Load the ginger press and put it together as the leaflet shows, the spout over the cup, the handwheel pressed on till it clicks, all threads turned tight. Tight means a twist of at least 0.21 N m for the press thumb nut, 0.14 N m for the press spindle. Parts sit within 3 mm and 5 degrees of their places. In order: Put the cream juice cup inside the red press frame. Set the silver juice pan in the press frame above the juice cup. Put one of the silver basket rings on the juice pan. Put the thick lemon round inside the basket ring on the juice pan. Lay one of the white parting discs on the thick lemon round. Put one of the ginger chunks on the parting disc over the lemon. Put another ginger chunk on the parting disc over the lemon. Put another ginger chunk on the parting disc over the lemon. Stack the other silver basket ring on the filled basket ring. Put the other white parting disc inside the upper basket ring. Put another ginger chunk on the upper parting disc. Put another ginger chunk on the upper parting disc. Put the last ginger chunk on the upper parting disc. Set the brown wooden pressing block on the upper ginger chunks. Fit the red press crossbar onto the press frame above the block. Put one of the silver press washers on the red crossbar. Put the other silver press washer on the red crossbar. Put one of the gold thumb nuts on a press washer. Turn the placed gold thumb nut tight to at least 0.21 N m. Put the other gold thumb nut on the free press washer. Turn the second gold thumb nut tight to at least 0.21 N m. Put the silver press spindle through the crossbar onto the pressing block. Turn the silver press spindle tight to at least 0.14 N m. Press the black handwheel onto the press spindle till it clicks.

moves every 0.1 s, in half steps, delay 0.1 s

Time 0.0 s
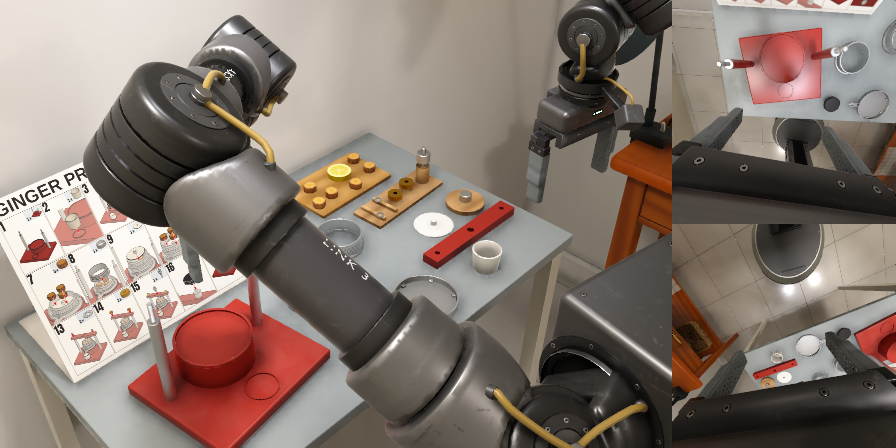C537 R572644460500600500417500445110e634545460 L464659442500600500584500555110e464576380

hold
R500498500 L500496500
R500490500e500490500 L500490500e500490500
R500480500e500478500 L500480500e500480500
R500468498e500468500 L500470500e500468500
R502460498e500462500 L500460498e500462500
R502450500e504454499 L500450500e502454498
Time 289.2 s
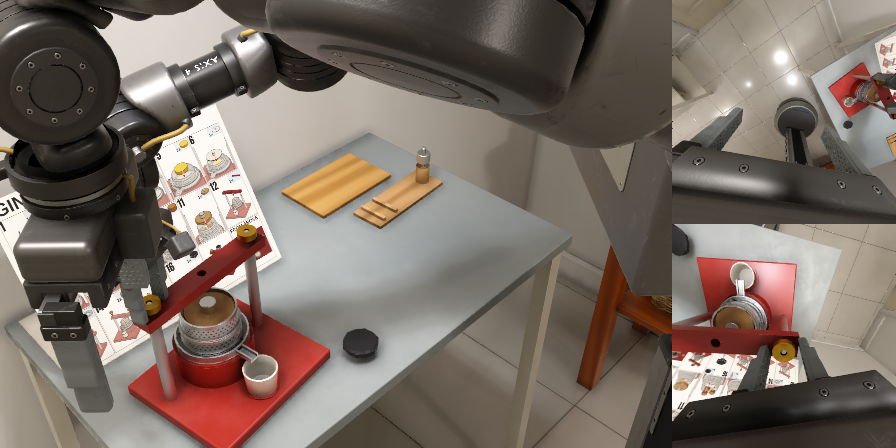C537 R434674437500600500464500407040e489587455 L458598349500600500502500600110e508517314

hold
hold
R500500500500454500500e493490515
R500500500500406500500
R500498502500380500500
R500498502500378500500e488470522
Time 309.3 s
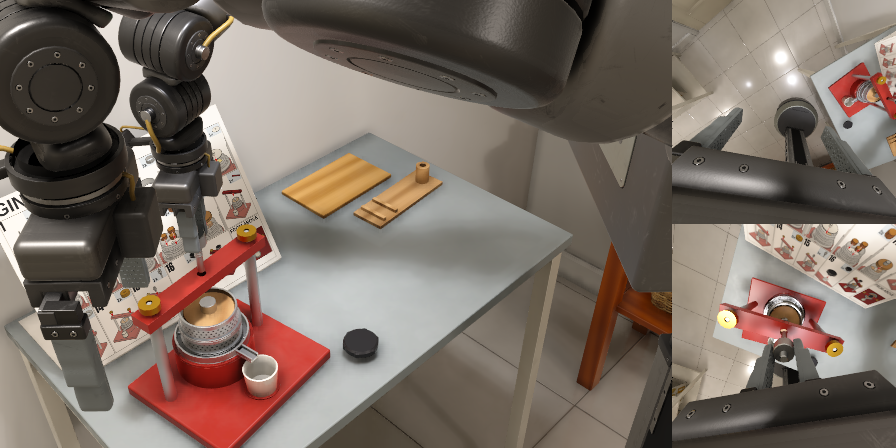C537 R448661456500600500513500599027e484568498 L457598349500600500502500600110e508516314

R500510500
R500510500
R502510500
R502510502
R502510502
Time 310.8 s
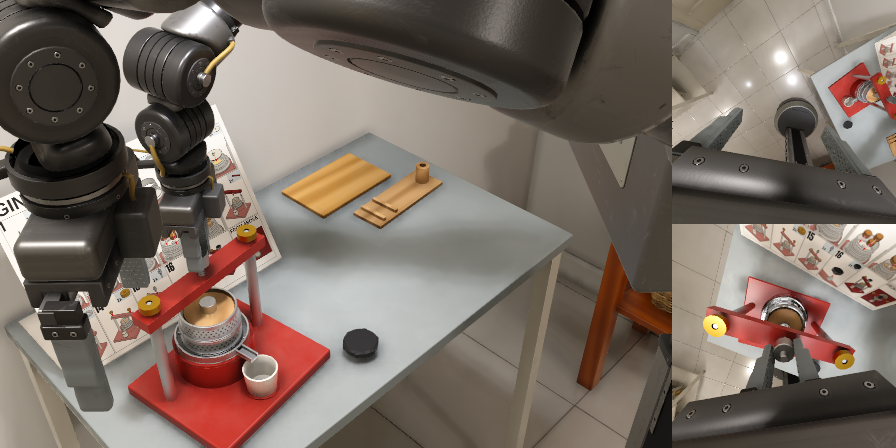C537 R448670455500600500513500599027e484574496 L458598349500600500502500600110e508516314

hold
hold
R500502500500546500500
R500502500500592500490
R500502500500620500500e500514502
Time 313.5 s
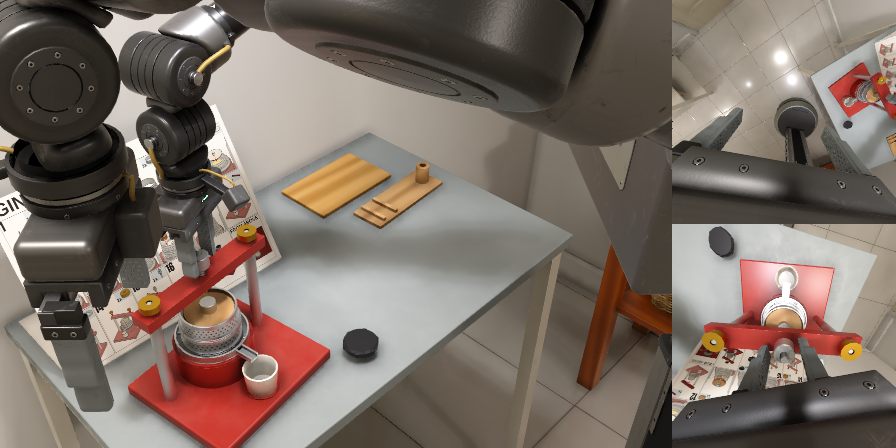C537 R448671456500600500466500406040e485581498 L458598349500600500502500600110e508517314

R500498500500380500500
R500498500500376500500
R500498500500378500500e497468491
R502500500500378500500
R500500500500376500500
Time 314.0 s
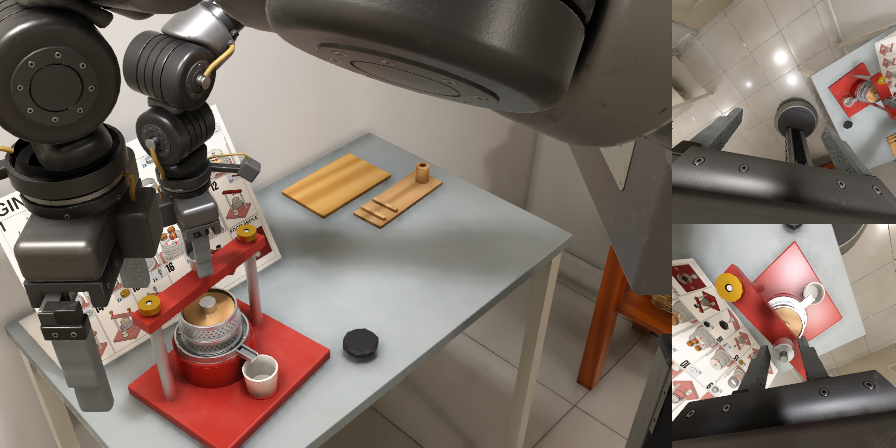C537 R448671455500600500553500416040e485575496 L458598349500600500502500600110e508517314

R500500500500376500500
R500498500500376500500e496466485
R502500500500376500500
R502498502500376500500e499482494
R500498500500378500500e500498498
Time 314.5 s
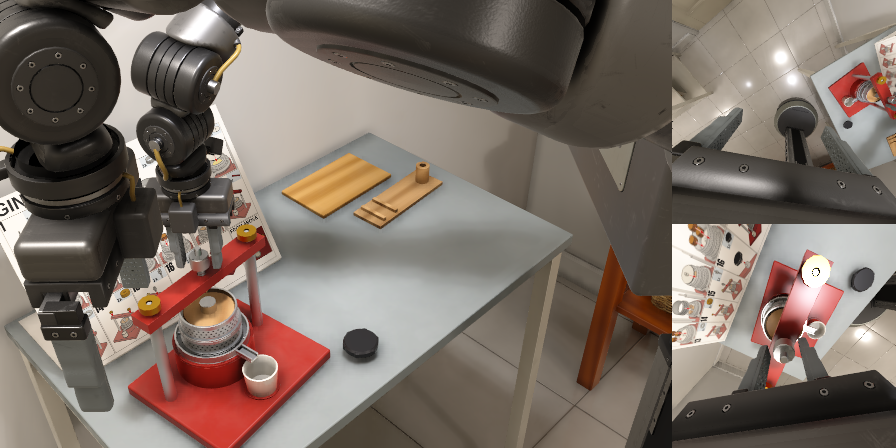C537 R448671456500600500600500505040e484568493 L458599349500600500502500600110e508517314

R500500502500378500500e500504502
R500502500500378500500e498502500
R500500500500378500500e498498500
R500500500500376500500e498500500
R502500500500376500500
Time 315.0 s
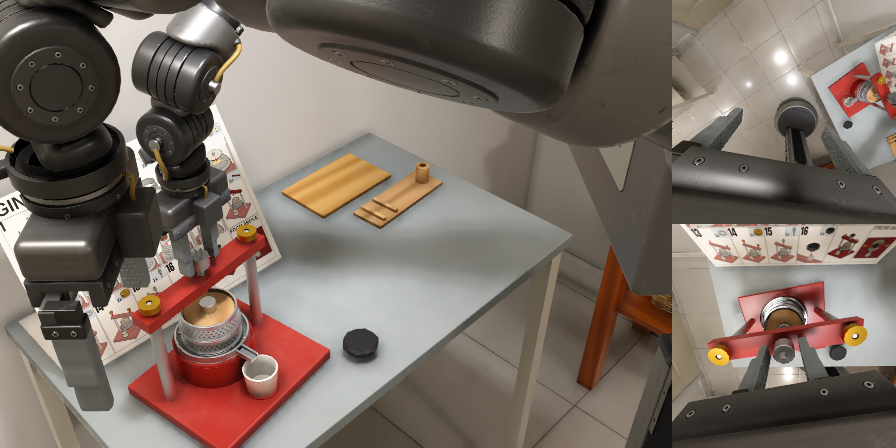C537 R448671456500600500547500588040e484567493 L457598349500600500502500600110e508517314

R502500500500376500500e500498498
R500498500500376500500e498500502
R500500500500378500500e499506504
R500500500500378500500e498500502
R500500500500378500500e498500502
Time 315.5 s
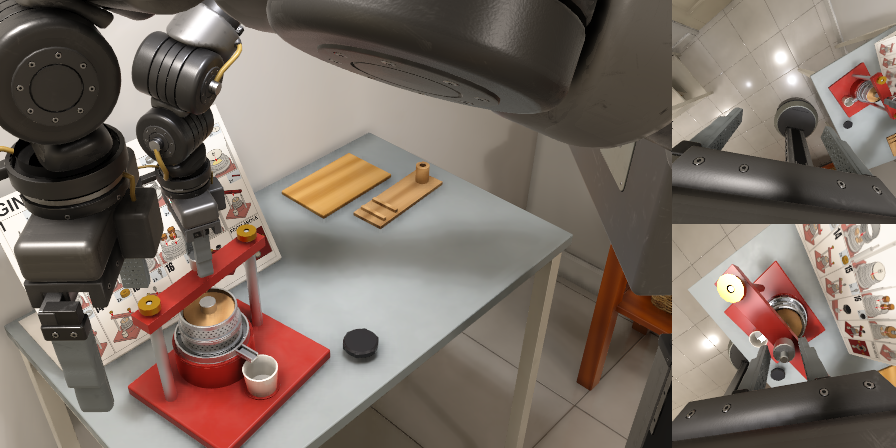C537 R448671455500600500447500585040e484567492 L458598349500600500502500600110e508517314

R500498500500378500500e499504504
R500500500500378500500
R502500500500376500500e500496498
R500498500500378500500e500496500
R500500500500378500500
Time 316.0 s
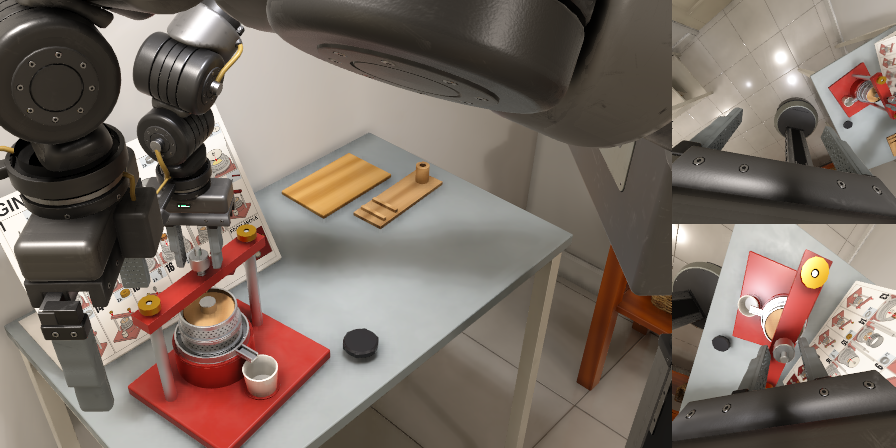C537 R448671456500600501400500496040e484567492 L458598349500600500502500600110e508517314

R500500500500388500500
R500498500500426500500
hold
hold
R500500500500500500478
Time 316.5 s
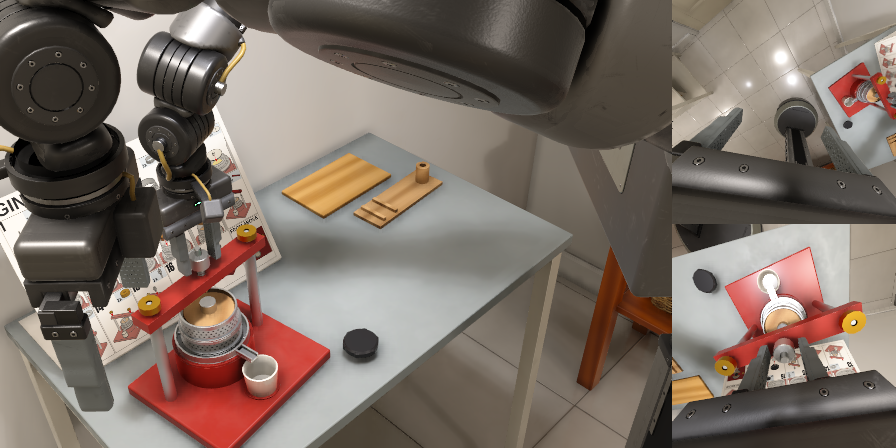C537 R448671455500600500429500430040e484564491 L458598349500600500502500600110e508517314

hold
hold
hold
hold
hold
R500500500500546500500
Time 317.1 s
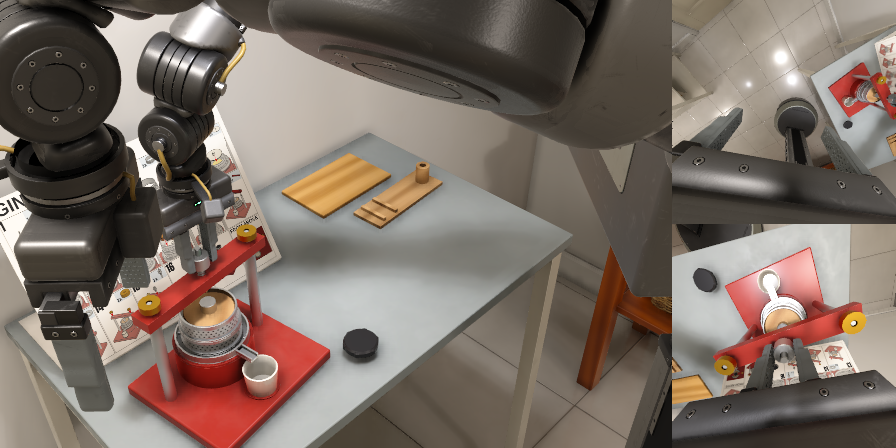C537 R448671455500600500429500430027e484564491 L458598349500600500502500600110e508517314

R500500500500594500500
R500500500500620500500
R500500500500622500500
R500500500500624500500
R500500500500624500500
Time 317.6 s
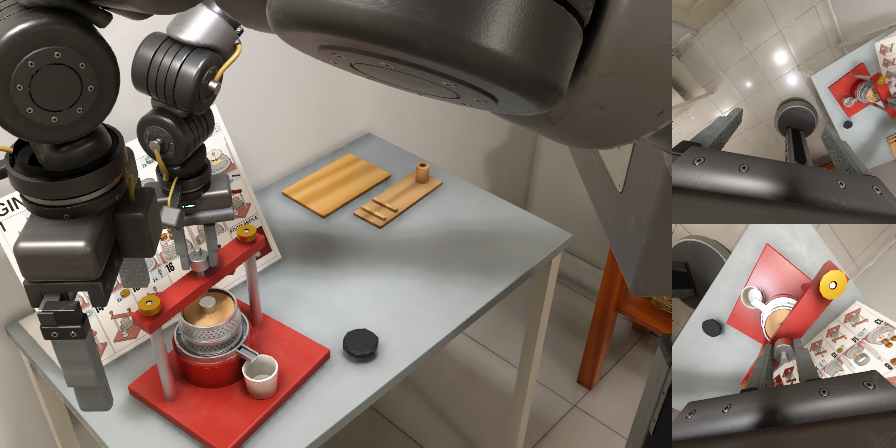C537 R448671455500600500400500492027e484569494 L457598349500600500502500600110e508517314

R500500500500624500500
R502500500500622500500
R502500500500624500500
R502500500500624500500e501518504
R502500500500624500500e503512505
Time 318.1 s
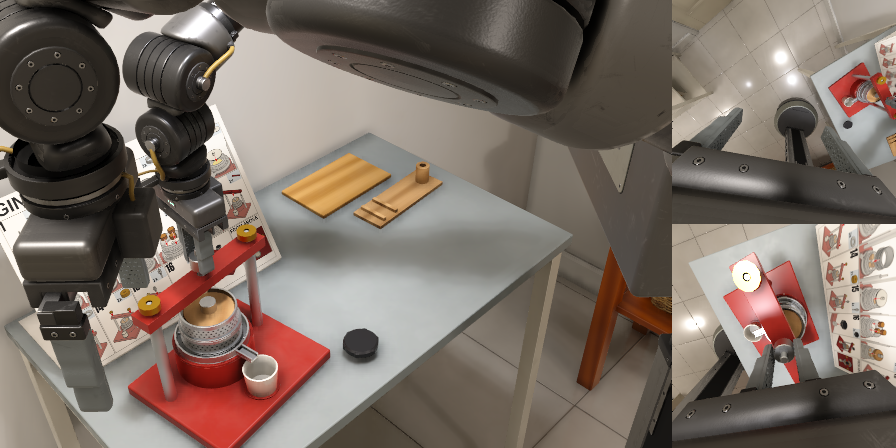C537 R448671455500600500443500582027e485577496 L457598349500600500502500600110e508517314

R502500500500622500500e500502500
R502500500500624500500e502498502
R502500500500624500500e498502500
R502500500500624500500e498500500
R502500500500624500500e498502500
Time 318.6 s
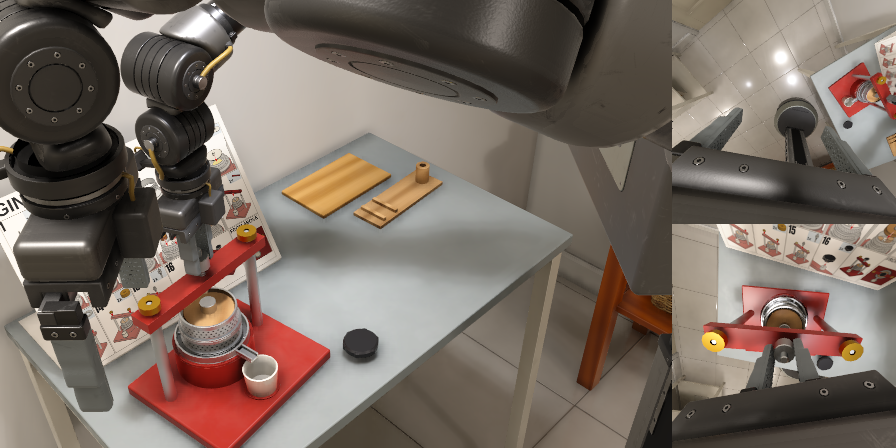C537 R448671456500600500543500590027e485578497 L457598349500600500502500600110e508517314

R502500500500624500500e498504500
R500500500500622500500e500502500
R500500500500622500500e500502500
R500500500500624500500e500498500
R500500500500624500500e502502502
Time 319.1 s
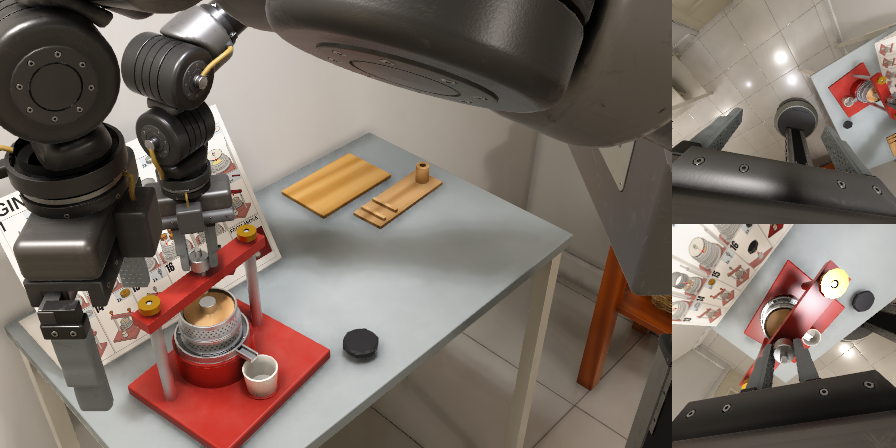C537 R448671456500600500600500509027e485578497 L458598349500600500502500600110e508517314

R500500500500622500500e500500500
R500500500500624500500e498496498
R500500500500624500500e500498500
R500500500500622500500e500498500
R500500500500620500500
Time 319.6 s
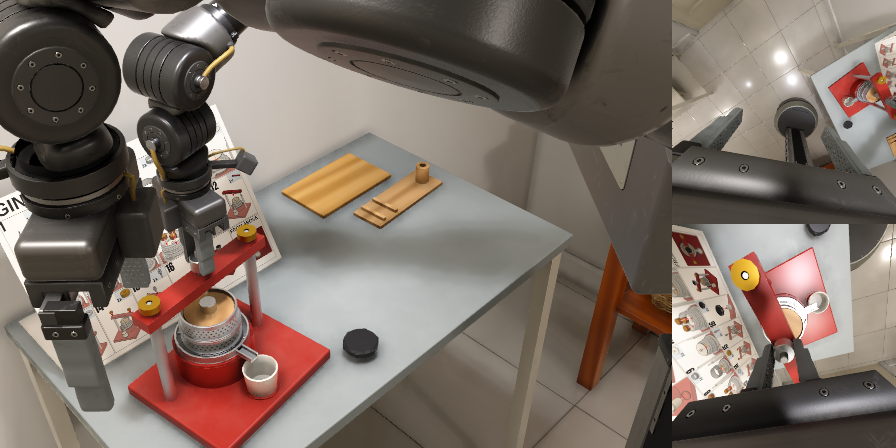C537 R448672456500600500557500418027e485578497 L458598349500600500502500600110e508517314

R500500500500602500500
R500500500500576500513
R500500500500542500500
R500500500500516500500
hold
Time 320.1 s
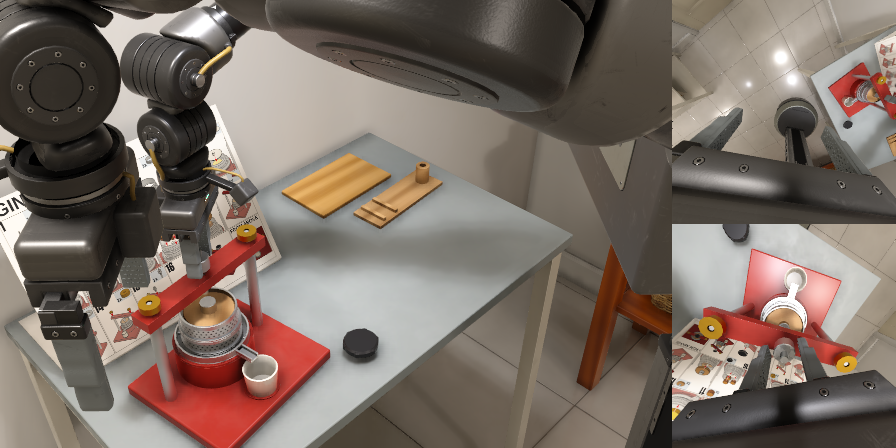C537 R448672456500600500485500401040e485581498 L458598349500600500502500600110e508517314

hold
hold
R502500500500454500500
R502500500500408500500e493478493
R500500500500380500500
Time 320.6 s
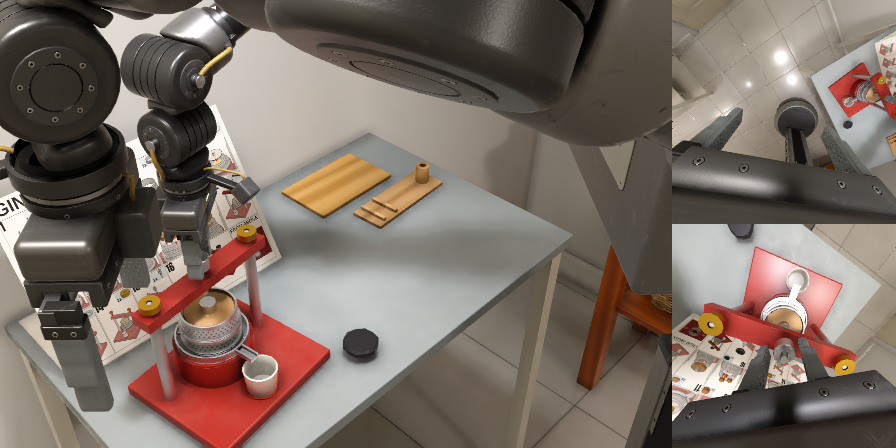C537 R448672456500600500502500400040e485581498 L458598349500600500502500600110e508517314

R500498500500378500500
R500498500500376500500e494470489
R500500500500374500500
R500500500500376500500
R502500500500378500500e496470487
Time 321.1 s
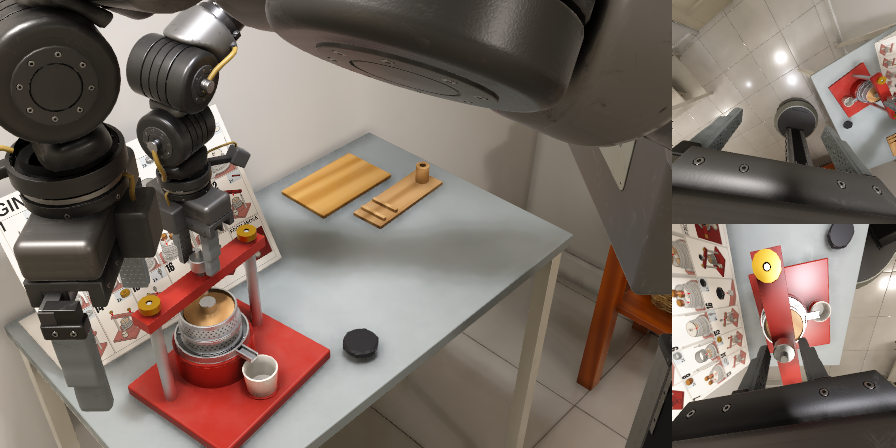C537 R448672456500600500588500452040e484574496 L458598349500600500502500600110e508517314

R500498500500378500500
R500498500500376500500
R500498500500376500500e500486490
R500500500500376500500e499496496
R502502500500378500500e498504502
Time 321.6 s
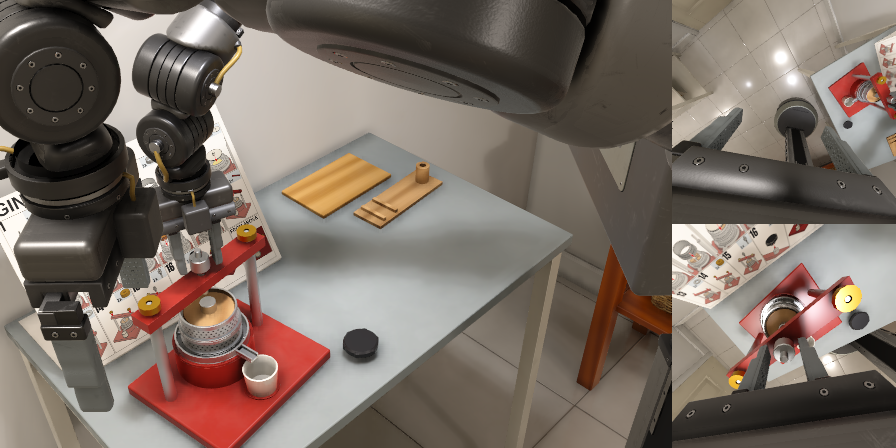C537 R448672455500600500586500552040e484568492 L458598349500600500502500600110e508517314

R500500500500378500500e498504502
R500500502500378500500e500500502 Le500502500
R500498502500376500500e500498502 Le500498500
R500500500500378500500e498500500
R500500500500378500500e498504502
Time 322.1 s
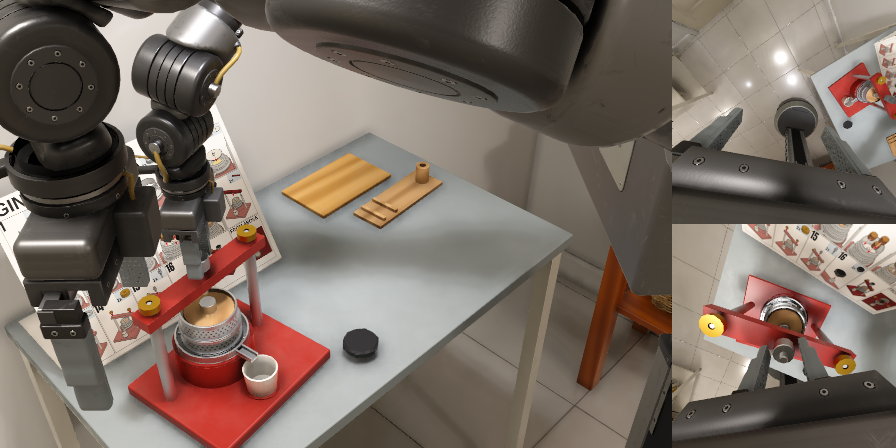C537 R448672456500600500498500600040e484568492 L457598349500600500502500600110e508517314

R500500500500376500500
R500498500500376500500e498496500
R502500500498376500500e501502504
R502500500498376500500e501502506
R500500502500376500500e500500502 Le500502500
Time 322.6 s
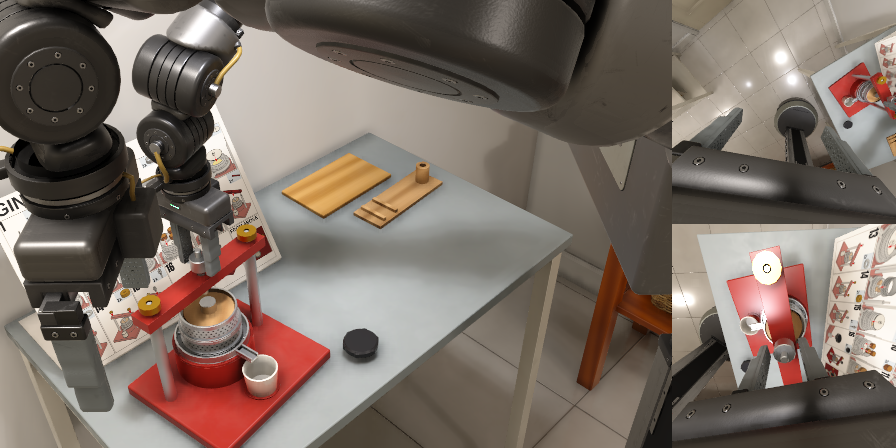C537 R448672455500600500413500549040e484568492 L458598349500600500502500600110e508516314

R500500500500376500500e498500500
R500498498500378500500
R500500500500380500500
R500500500500394500500
R500498500500416500500
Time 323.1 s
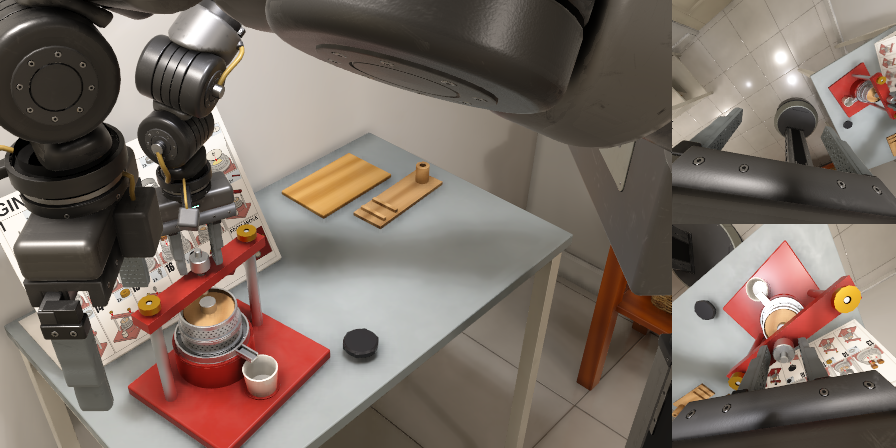C537 R448672456500600500413500450040e484566491 L457598349500600500502500600110e508517314

R502500500500452500500
hold
hold
R500500500500500500478
hold
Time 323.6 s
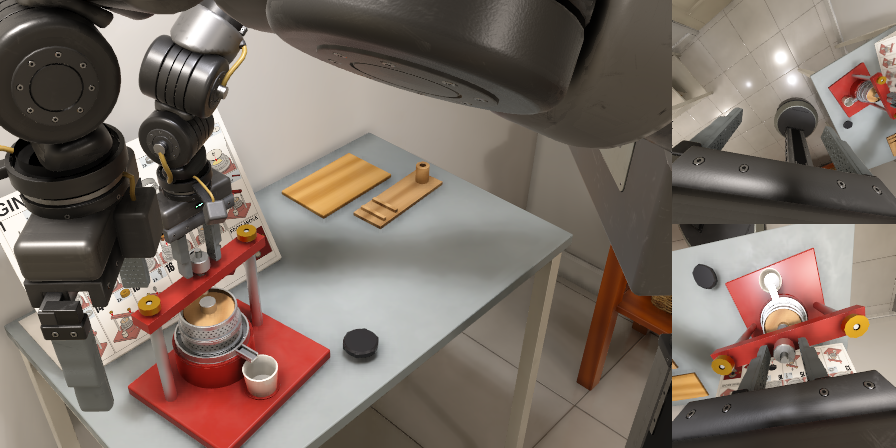C537 R448672456500600500432500427040e484563489 L458598349500600500502500600110e508517314

hold
hold
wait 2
R500500500500546500500
R500500500500592500500
R500500500500620500500
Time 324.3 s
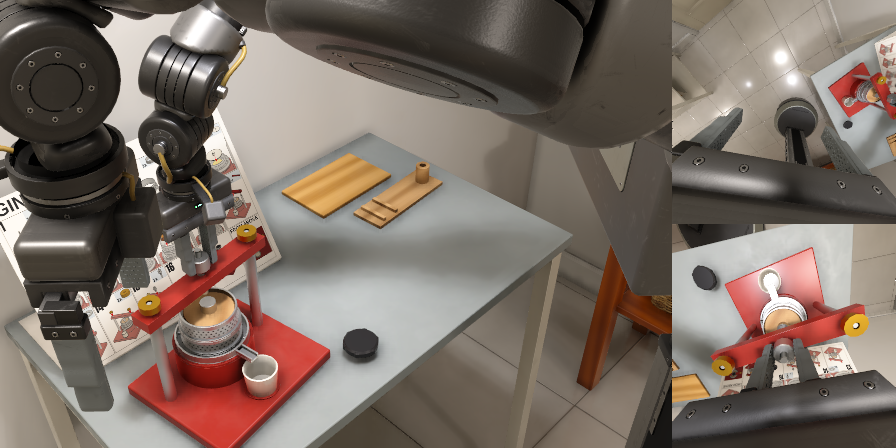C537 R448672456500600500426500433027e484564490 L458598349500600500502500600110e508517314

R500500500500624500500
R500500500500622500500
R500500500500624500500
R500500500500624500500
R500500500500622500500
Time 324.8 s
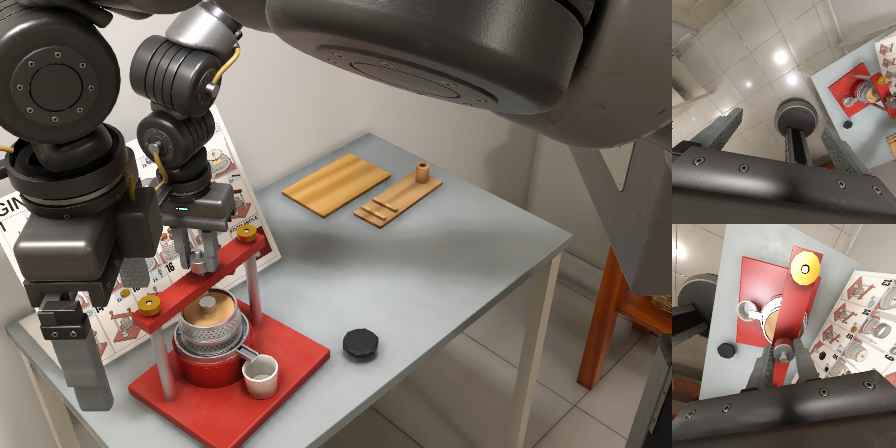C537 R448672456500600500405500530027e484571494 L458598349500600500502500600110e508517314

R500500500500622500500
R500500500500624500500
R500500500500624500500e501520504
R500500500500622500500
R500500500500622500500e500502500
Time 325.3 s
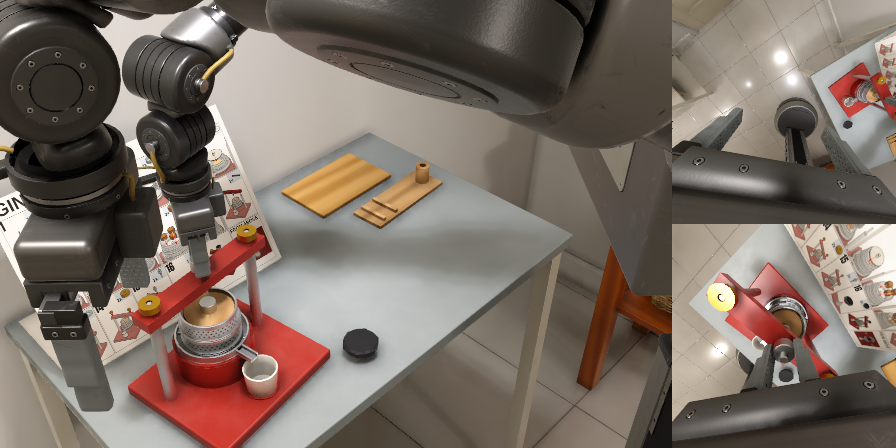C537 R448672456500600500478500598027e485578497 L458598349500600500502500600110e508517314

R500500500500622500500e500498500
R500500500500622500500e500496500
R500500500500622500500e502500502
R500500500500622500500e502502502
R500500500500624500500e500500500
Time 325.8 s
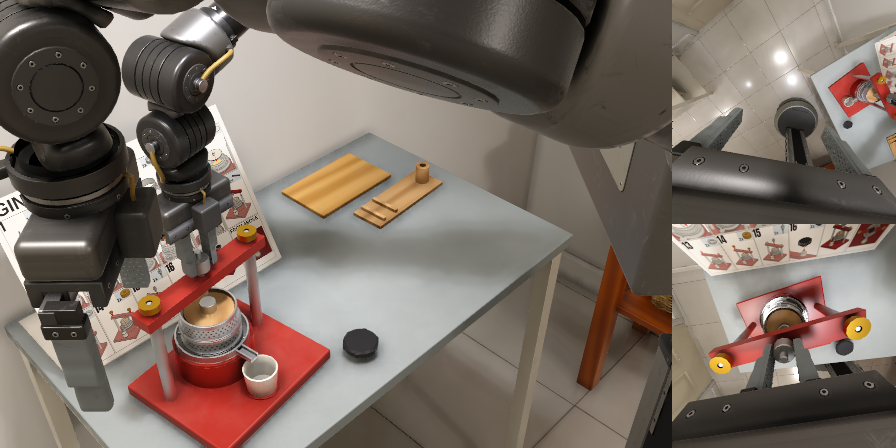C537 R448672455500600500573500568027e485579497 L458598349500600500502500600110e508517314

R500500500500624500500e500502500
R500500500500624500500e500500500
R500500500500622500500e500496500
R500500500500622500500e500498500
R500500500500622500500e500500500
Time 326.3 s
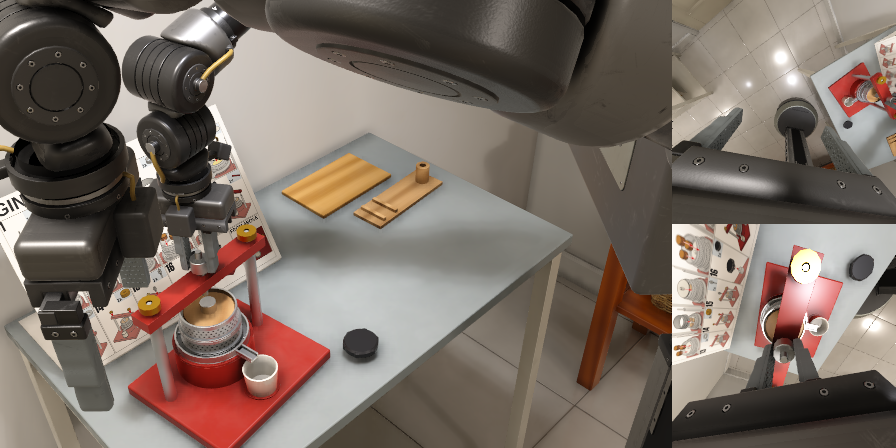C537 R448672455500600500596500471027e485579497 L458598349500600500502500600110e508517314

R500500500500624500500e500502500
R500500500500624500500e500502500
R500500500500620500500
R500500500500602500500
R500500500500578500513
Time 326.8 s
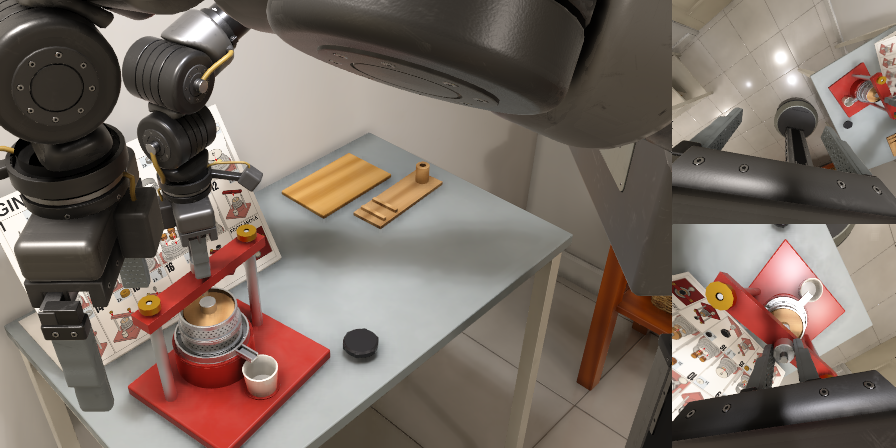C537 R448673455500600500524500403027e485580497 L458598349500600500502500600110e508517314

R500498500500544500500
R500498500500518500500
R502500500
hold
hold
hold
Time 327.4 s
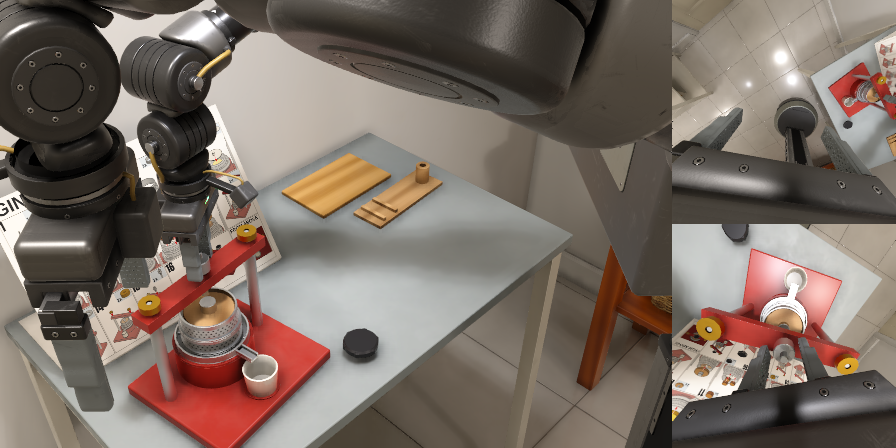C537 R448673456500600500487500401040e485583498 L458598349500600500502500600110e508517314

R500500500500454500500
R500500500500408500500e497476495
R500498500500380500500
R502498500500378500500
R502500500500376500500
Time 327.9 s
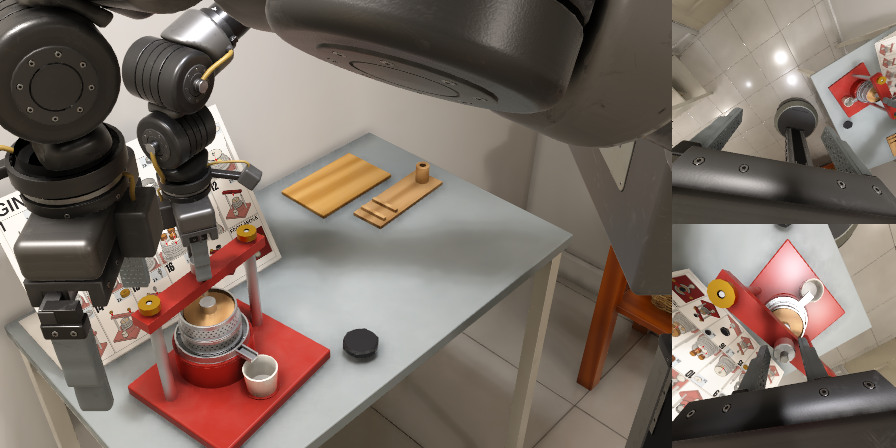C537 R448673456500600500545500411040e485579497 L458598349500600500502500600110e508517314

R500500500500378500500e494468487
R500500500500376500500
R500498500500376500500
R500498500500378500500
R500500500500376500500
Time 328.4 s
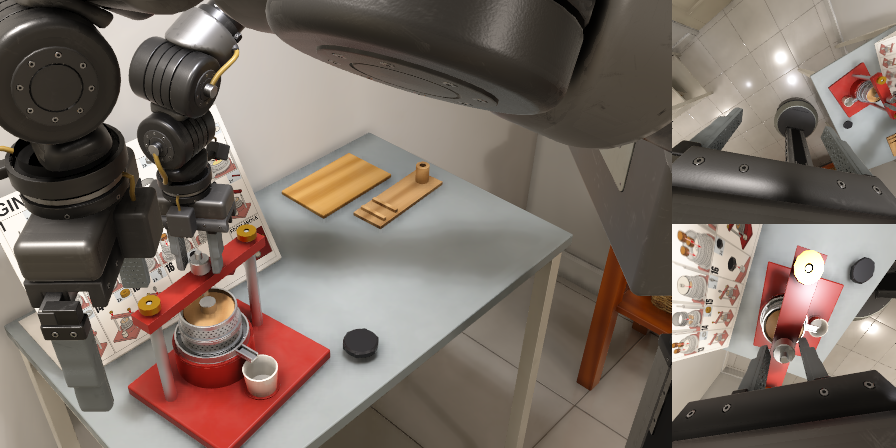C537 R448673456500600500600500494040e484572494 L458598349500600500502500600110e508517314

R500500500500378500500
R502500500500378500500e499492496
R500498500500378500500e500504502
R500500500500376500500
R500500502500378500500e498496498
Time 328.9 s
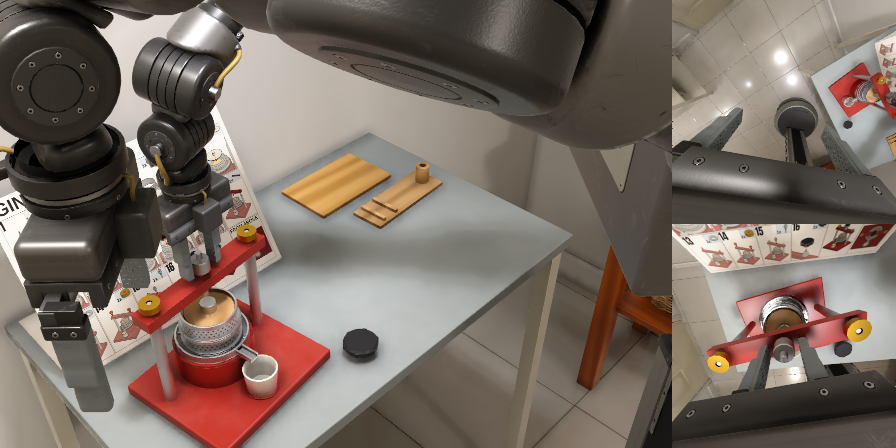C537 R448673455500600500555500584040e484569492 L458598349500600500502500600110e508517314

R500498500500376500500e498498500
R500498500500378500500e500502502
R500500500500378500500e498500500
R500500500498376500500e497502504
R502500500498376500500e499502506
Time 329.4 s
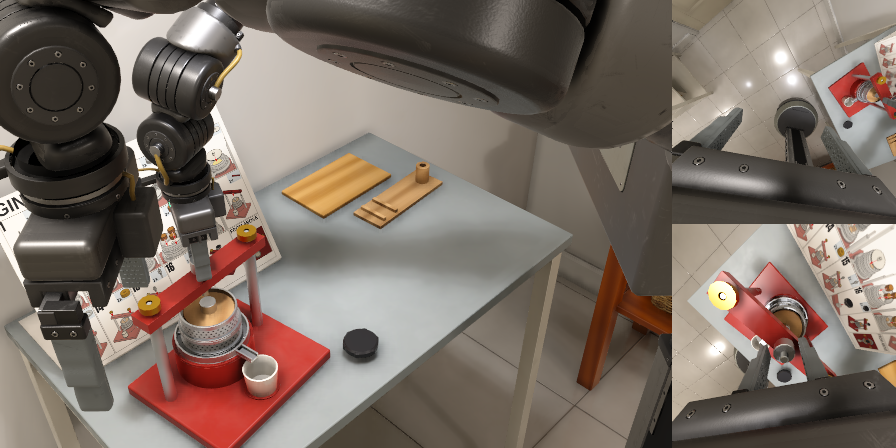C537 R448673455500600501456500590040e484568492 L458598349500600500502500600110e508517314

R500500502500376500500e500502502
R500500500500378500500e498502500
R500500500500378500500e500502500
R500498500500378500500
R502500500500376500500e501494496
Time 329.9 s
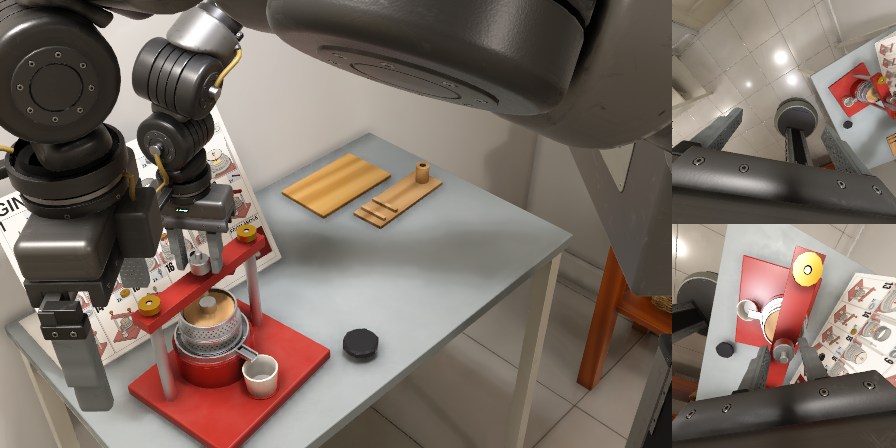C537 R448673456500600500400500507040e484569492 L457598349500600500502500600110e508517314

R500500500500380500500
R502500500500400500500
R500500500500424500500
R502500500500458500500
hold
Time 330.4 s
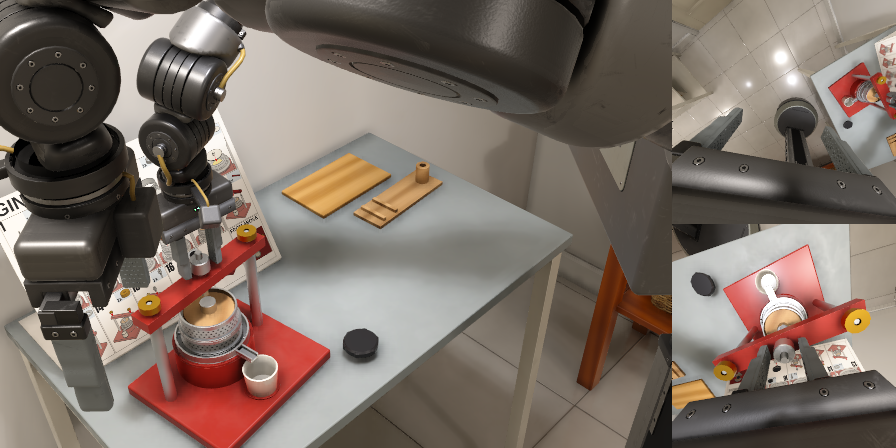C537 R448673455500600500428500430040e484566490 L458598349500600500502500600110e508517314

hold
R500500500500500500478
hold
hold
hold
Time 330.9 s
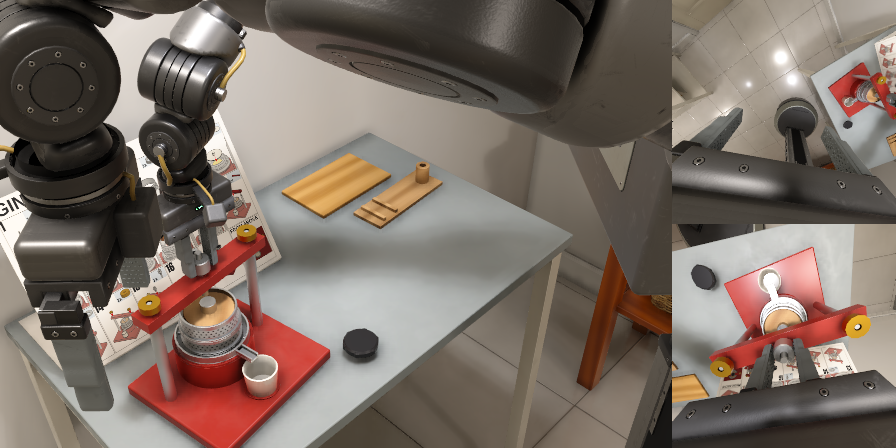C537 R448673455500600500431500428028e484565490 L458598349500600500502500600110e508517314

hold
hold
R500500500500546500500
R500500500500594500500
R500500500500620500500
R500500500500624500500
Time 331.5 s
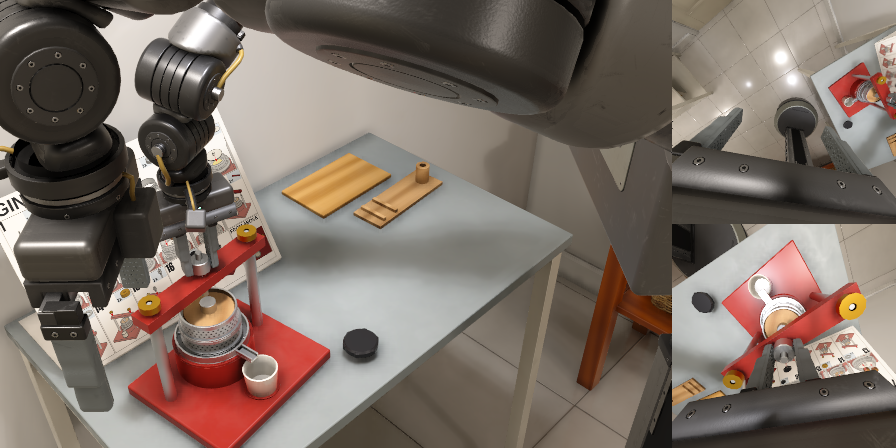C537 R448673455500600500409500460027e484567491 L458598349500600500502500600110e508517314

R500500500500624500500
R500500500500624500500
R500500500500622500500
R500500500500622500500
R500500500500624500500
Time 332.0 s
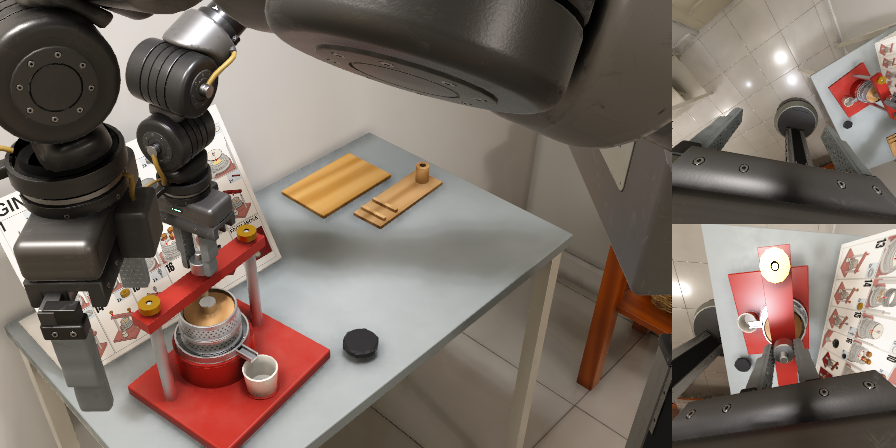C537 R448673456500600500419500559027e484575495 L458598349500600500502500600110e508517314

R500500500500624500500
R500500500500624500500e503512505
R500500500500624500500e502500502
R500500500500622500500e502496502
R500500500500622500500e500500502
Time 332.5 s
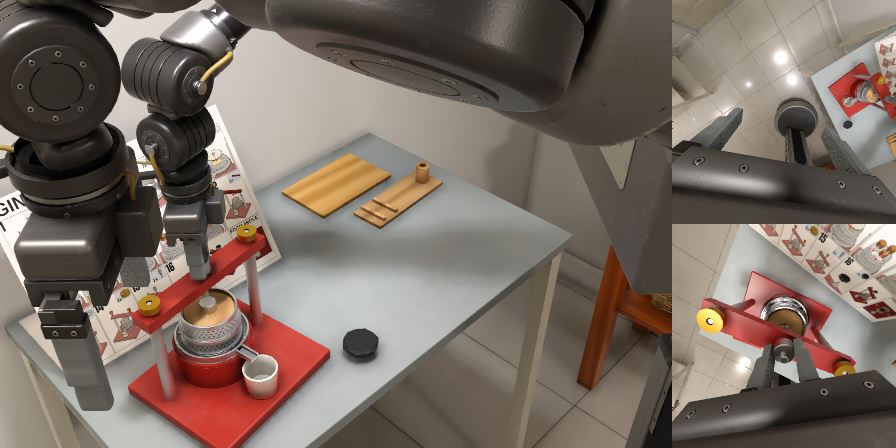C537 R448673455500600500511500599027e485580496 L458598349500600500502500600110e508517314

R500500500500622500500e498502500
R500500500500624500500e502502502
R500500500500624500500e500500500
R500500500500624500500e500502500
R500500500500624500500e498500500
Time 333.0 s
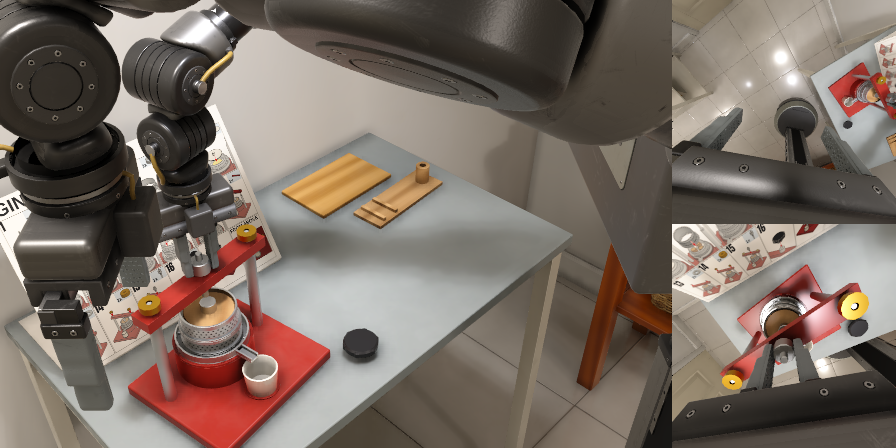C537 R448673455500600500591500541027e485580497 L458598349500600500502500600110e508516314

R500500500500624500500e500494500
R500500500500624500500
R500500500500624500500e500498500
R500500500500622500500
R500500500500622500500e498498498
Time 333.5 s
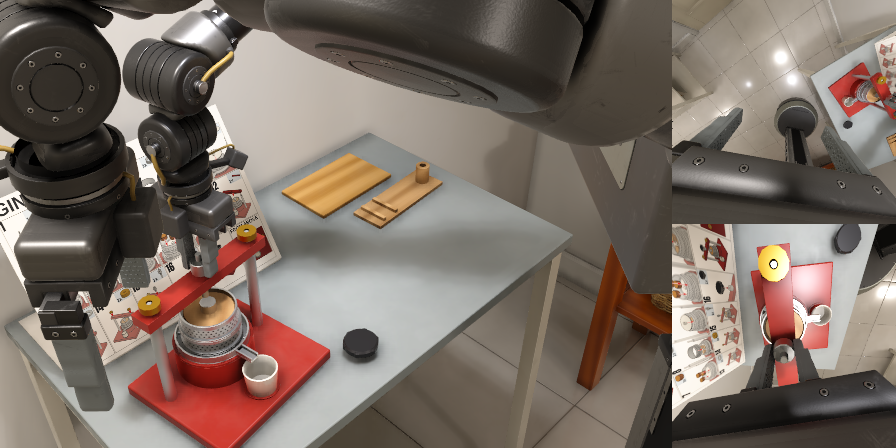C537 R448673455500600500581500442027e485580497 L458598349500600500502500600110e508517314

R500500500500624500500e498498498
R500500500500620500500e498498498
R500500500500604500500
R500500500500582500513
R500500500500548500500
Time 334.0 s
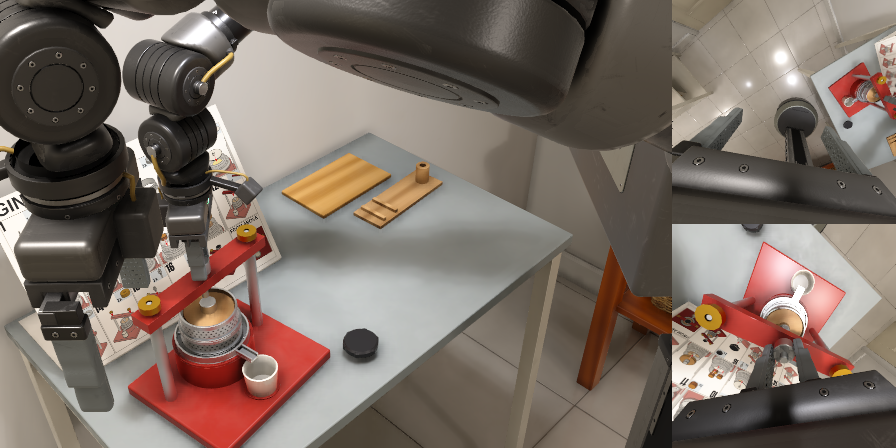C537 R448674455500600500498500400027e485581497 L458598349500600500502500600110e508517314

hold
R502500500
hold
hold
hold
R500500500500454500500
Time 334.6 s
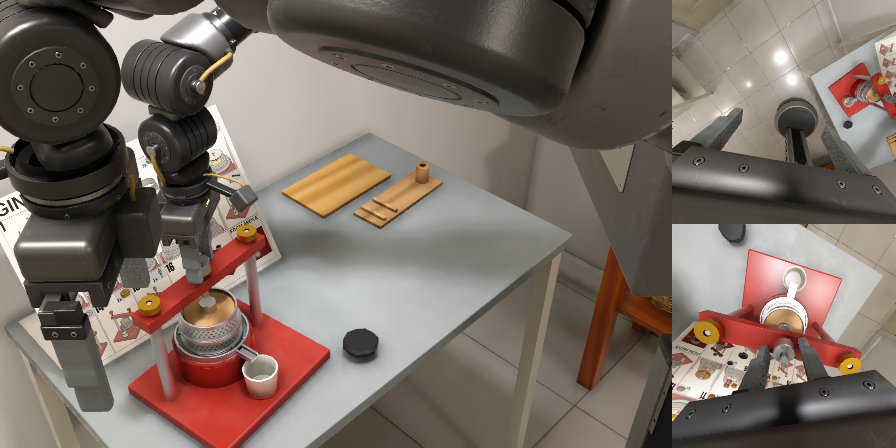C537 R448673456500600500484500401040e485582497 L458598349500600500502500600110e508517314

R500500500500408500500e495478493
R502498500500380500500
R500498500500376500500
R502500500500376500500e495472491
R500500500500378500500
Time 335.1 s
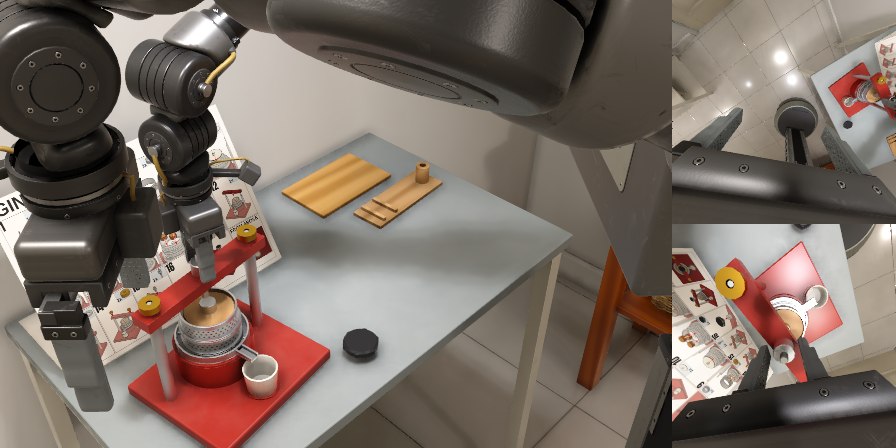C537 R448673455500600500561500420040e485578496 L458598349500600500502500600110e508517314

R500500500500378500500
R500500500500376500500e495466483
R500498500500378500500
R500498500500378500500e496480489
R500498500500376500500e499494496
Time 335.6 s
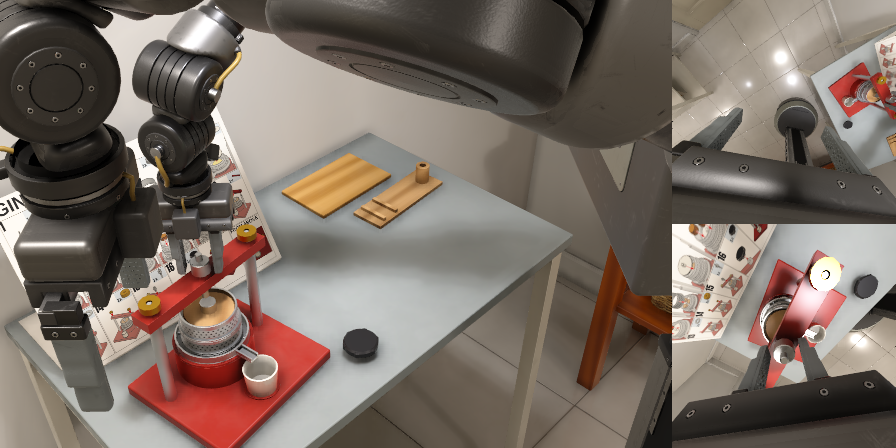C537 R448673456500600500599500512040e484570493 L458598349500600500502500600110e508517314

R502500500500376500500e500498498
R500500500500378500500e498498498
R502502500500378500500e498502500
R500498500500376500500e500504502
R498496500500376502500e498496502
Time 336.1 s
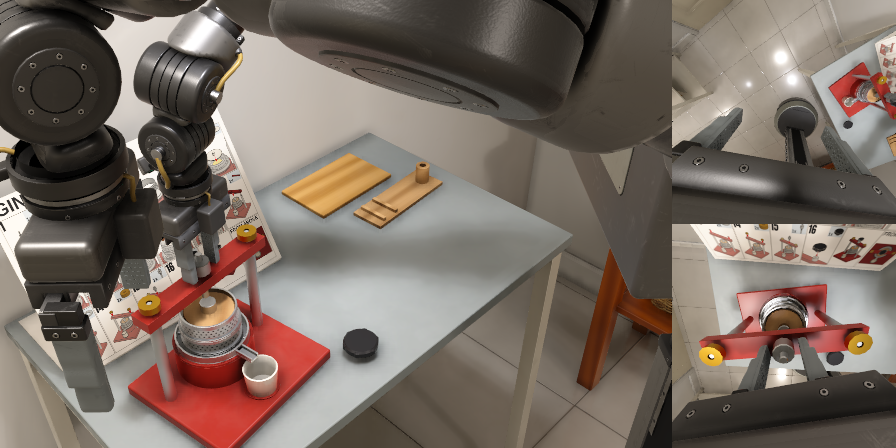C537 R448674455501600500540500592040e484570492 L457598349500600500502500600110e508517314

R500502502500376500500e500504500
R500500500500376500500e498502500
R502500500500378500500e499504504
R502500500500376500500
R502500500500376500500e498496500
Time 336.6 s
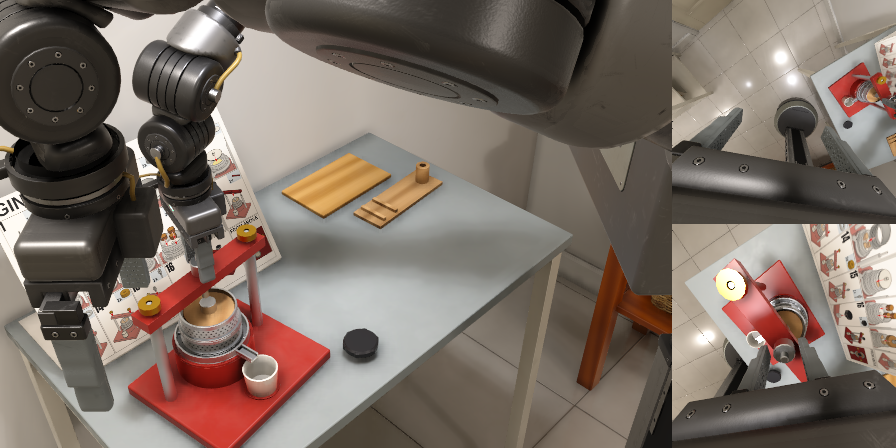C537 R448673455500600500441500580040e484570492 L458598349500600500502500600110e508517314

R500498500500376500500e500502502
R500498500500376500500e499504504
R500500502500378500500e498496500
R500502500500376500500e498500500
R500500500500380500500
